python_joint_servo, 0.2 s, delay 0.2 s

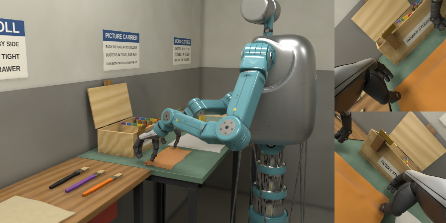R joints 40 -1 -70 83 -9 -81 70, 465 69 35, 12 0 -99, 99 2 12, 42, tips 15 18 124, 21 75 125, 4 75 125. L joints 6 38 -17 109 17 -56 28, 471 296 33, 13 0 -99, -99 4 -13, 42, tips 15 -18 124, 21 -75 125, 4 -74 125. Torso joints 368. Base. Camera -145 1436 465, 41 -89 -18, -91 -42 1
right.servo_j([0.691, -0.023, -1.221, 1.455, -0.158, -1.411, 1.221])
right.gripper.move(0.042)
right.move_thumb(0.015, 0.018, 0.124)
right.move_index(0.021, 0.075, 0.125)
right.move_middle(0.004, 0.075, 0.125)
left.servo_j([0.107, 0.661, -0.300, 1.908, 0.305, -0.980, 0.483])
left.gripper.move(0.042)
left.move_thumb(0.015, -0.018, 0.124)
left.move_index(0.021, -0.075, 0.125)
left.move_middle(0.004, -0.074, 0.125)
torso.move(0.368)
base.move(0.000, 0.000, 0.000)

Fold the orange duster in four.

right.servo_j([0.759, 0.050, -1.280, 1.601, 0.056, -1.304, 0.958])
right.move_middle(0.004, 0.076, 0.125)
left.servo_j([0.214, 0.832, -0.420, 1.929, 0.680, -0.901, 0.158])
left.gripper.move(0.041)
left.move_index(0.021, -0.076, 0.125)
left.move_middle(0.004, -0.075, 0.125)
